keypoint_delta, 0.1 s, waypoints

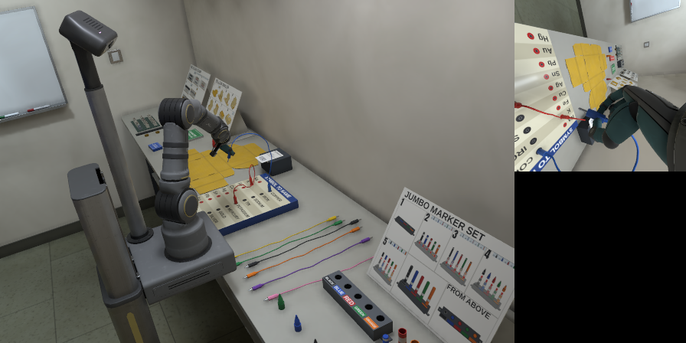R -209 736 1640, 44 86 27, -55 2 84, 2, tips 14 28 90, 16 47 92, 6 38 53. Base. Camera 981, -6 45 89, 99 14 0

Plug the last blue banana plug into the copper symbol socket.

R475518542528476516534476510t502514493i502486491m500500500 B500500500
